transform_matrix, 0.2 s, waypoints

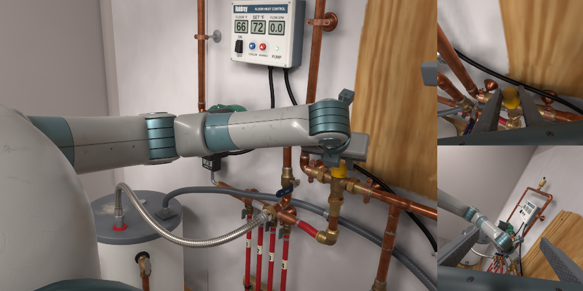R 560 -120 1454, 26 96 -12, 91 -20 37, 128. L 853 199 1153, 75 32 -58, 39 -92 0, 35. Camera 66 -263 1484, 63 71 -32, 75 -66 1
right matrix: -0.330 0.907 0.262 0.560 0.210 -0.200 0.957 -0.120 0.920 0.371 -0.125 1.454; gripper: 0.128
left matrix: 0.531 0.393 0.751 0.853 0.227 -0.920 0.320 0.199 0.817 0.000 -0.577 1.153; gripper: 0.035

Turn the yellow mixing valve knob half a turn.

right matrix: -0.331 0.907 0.262 0.560 0.211 -0.199 0.957 -0.121 0.920 0.371 -0.125 1.454
left matrix: 0.367 0.765 0.530 0.854 0.436 -0.644 0.628 0.196 0.821 0.001 -0.570 1.152; gripper: 0.024
